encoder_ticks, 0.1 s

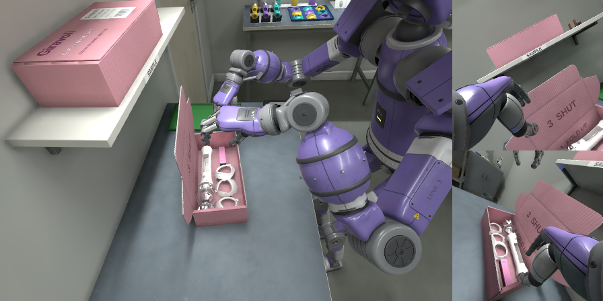R joints 46 33 -14 108 60 -77 -20, 510 -151 965, 11 14 -98, 66 73 17, 26, tips 15 19 124, 15 75 125, 6 44 74, -10 40 66. L joints 63 39 -25 129 37 -79 38, 528 119 1140, 41 -24 -88, -87 20 -46, 46, tips 15 -17 124, 21 -77 125, 4 -79 125, -13 -77 122. Torso joints 469. Base. Camera 523 555 1552, 0 -69 -73, -100 7 -6
2577,2424,1886,3279,2734,1172,1824,26,15,19,124,15,75,125,6,44,74,-10,40,66,2770,2490,1769,3513,2466,1150,2480,46,15,-17,124,21,-77,125,4,-79,125,-13,-77,122,469,0,0,2048

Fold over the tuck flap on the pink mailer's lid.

2594,2438,1907,3136,2947,1146,1520,26,15,19,124,15,75,125,6,44,75,-10,40,65,2834,2358,1662,3433,2257,1120,2550,43,15,-19,124,21,-76,125,4,-78,125,-13,-76,122,470,0,0,2048
